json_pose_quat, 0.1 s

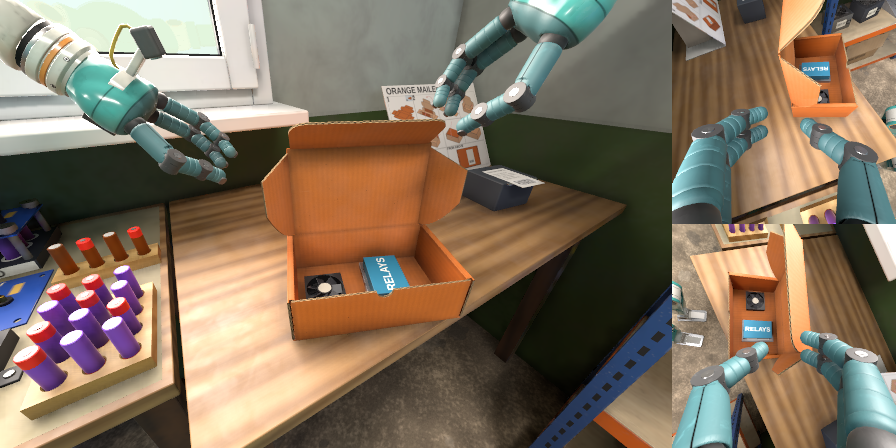R 527 -146 265, 20 53 -82, 94 13 31, 35, tips 0 -26 145, 12 26 146, -12 26 146. L 535 158 200, 24 -67 -70, -97 -16 -18, 36, tips 0 27 145, 12 -26 147, -12 -26 147. Base. Head 0 31. Camera 196 0 307, 86 0 -51, 0 -100 0
{"right": {"position": [0.527, -0.146, 0.265], "rotation": [0.092, -0.594, -0.747, -0.284], "gripper": 0.035, "thumb": [0.000, -0.026, 0.145], "index": [0.012, 0.026, 0.146], "middle": [-0.012, 0.026, 0.146]}, "left": {"position": [0.535, 0.158, 0.200], "rotation": [0.182, 0.682, -0.620, 0.342], "gripper": 0.036, "thumb": [0.000, 0.027, 0.145], "index": [0.012, -0.026, 0.147], "middle": [-0.012, -0.026, 0.147]}, "base": [0.000, 0.000, 0.000], "head": [-0.002, 0.541]}

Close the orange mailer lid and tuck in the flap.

{"right": {"position": [0.548, -0.187, 0.252], "rotation": [0.161, -0.591, -0.739, -0.279]}, "left": {"position": [0.535, 0.158, 0.199], "thumb": [0.000, 0.026, 0.146], "middle": [-0.012, -0.025, 0.147]}, "head": [-0.003, 0.541]}
